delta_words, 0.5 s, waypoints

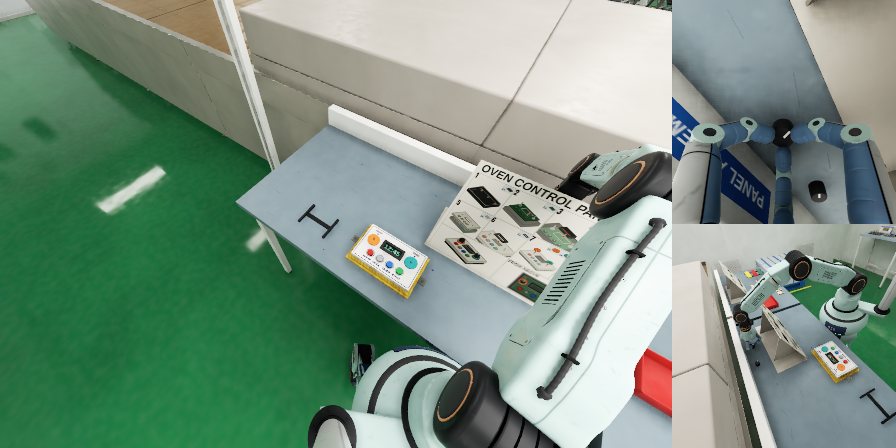R 645 663 397, 0 100 0, -99 0 12, 20, tips 0 -20 132, 15 8 132, -15 8 132. Base. Camera 1536, 0 86 51, 100 0 0

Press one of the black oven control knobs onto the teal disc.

R up 31 tipaway 0 close 15t500505497i493497496m507496496 B500500500
